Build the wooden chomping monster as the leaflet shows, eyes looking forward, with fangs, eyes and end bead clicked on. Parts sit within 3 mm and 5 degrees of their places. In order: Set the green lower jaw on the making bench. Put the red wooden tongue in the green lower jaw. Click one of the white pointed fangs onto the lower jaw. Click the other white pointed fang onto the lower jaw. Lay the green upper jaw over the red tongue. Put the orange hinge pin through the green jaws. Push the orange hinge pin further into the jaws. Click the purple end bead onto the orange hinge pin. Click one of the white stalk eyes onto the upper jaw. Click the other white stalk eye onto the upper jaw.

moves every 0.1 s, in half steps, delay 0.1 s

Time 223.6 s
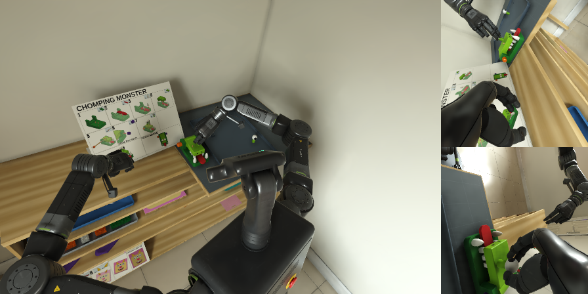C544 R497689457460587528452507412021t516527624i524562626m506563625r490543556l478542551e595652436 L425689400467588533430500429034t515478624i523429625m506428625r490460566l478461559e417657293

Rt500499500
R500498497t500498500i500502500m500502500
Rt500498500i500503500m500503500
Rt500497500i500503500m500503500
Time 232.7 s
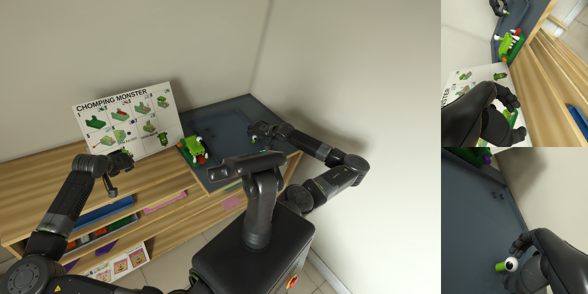C544 R568704488503589545419476553036t515521624i524573625m506573625r490540566l479539560e644660402 L425689401467588533429500429034t515478624i523429625m506428625r490460566l478461559e417657293

Rt500504500i500496500m500495500
Rt500504500i500496500m500495500
Rt500504500i500496500m500495500
Rt500499500i500496500m500498500
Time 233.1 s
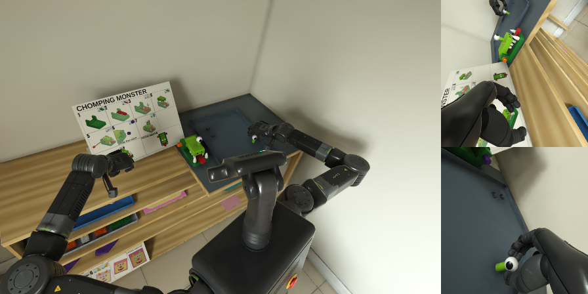C544 R568704488503589545419476553024t515527624i524567625m506566625r490540566l479539560e644660402 L425689401467588533430500429034t515478624i523429625m506428625r490460566l478461559e417657293

Rt500499500i500496500m500501500
Rt500505499i499500500m500498499
Rt501511497i499499499m500496498r500500497l500500498
Rt501507498i499501499m500497499l501500497
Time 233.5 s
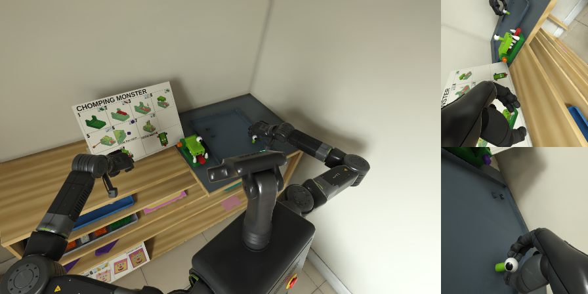C544 R568704488503589545419476553023t515527625i524564625m506565625r490540566l479539560e644660402 L425689401467588533430500429034t515478624i523429625m506428625r490460566l478461559e417657293

Ri500498499m500497499r500500497
Rt500505499m500496499r500500497l501500497
Rr500500497
Rl500501498
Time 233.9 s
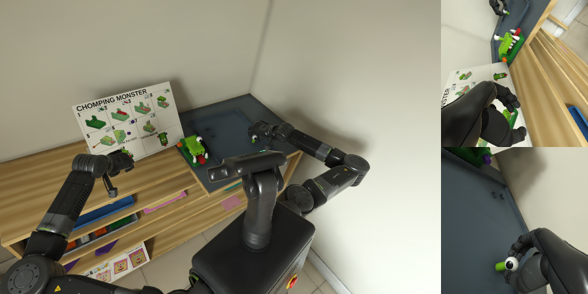C544 R568704488503589545419476553021t516529624i524566625m506565625r490540562l479539557e644660402 L425689401467588533429500429034t515478624i523429625m506428625r490460566l478461559e417657293

R500494497t500506499r500501498l500501498
R500476497r500501498
R497452497t500507499l500501498e500506500
R491434495r500501498
